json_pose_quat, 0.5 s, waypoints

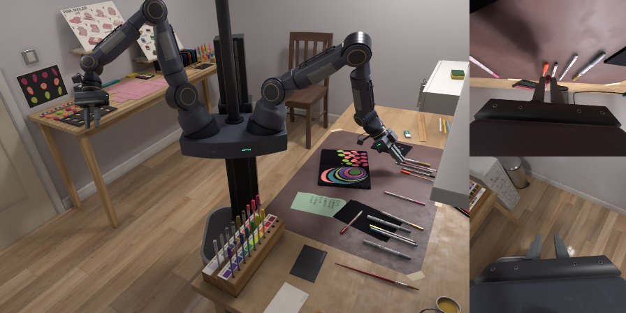R 312 -479 348, 61 2 -80, 3 -100 0, 24. L 184 677 57, 39 58 -72, -83 56 1, 10. Base. Camera 1366 161 820, -85 -11 -51, -7 99 -10
{"right": {"position": [0.312, -0.479, 0.348], "rotation": [0.006, -0.947, -0.015, -0.320], "gripper": 0.024}, "left": {"position": [0.184, 0.677, 0.057], "rotation": [0.331, -0.434, 0.818, 0.179], "gripper": 0.010}, "base": [0.000, 0.000, 0.000]}

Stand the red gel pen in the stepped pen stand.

{"right": {"position": [0.313, -0.480, 0.347], "rotation": [0.006, -0.948, -0.015, -0.319]}, "left": {"position": [0.335, 0.617, 0.178], "rotation": [0.161, -0.507, 0.838, 0.118], "gripper": 0.000}}
